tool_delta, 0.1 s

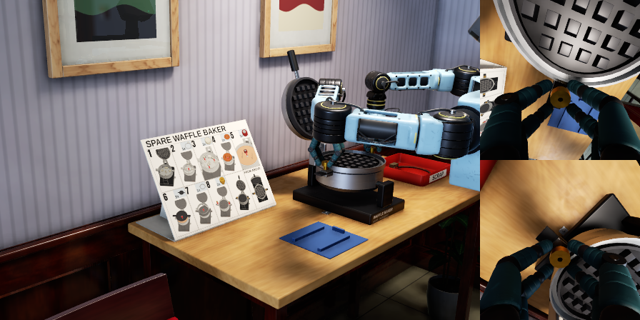R 454 489 1856, 0 100 -1, -3 -1 -100, 18, tips 19 -17 131, 19 18 131, -19 17 131, -19 -17 131. L 271 488 1677, 0 100 0, 89 0 -45, 18, tips 18 17 131, 19 -17 131, -19 -17 131, -19 17 131. Base. Camera 664, 0 28 96, 100 -1 0

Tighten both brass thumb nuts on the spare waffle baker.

R500500500500500422501m500500500r500499500 L499501500500500422500t500500500i500499500m500500500r500500500 B500500500
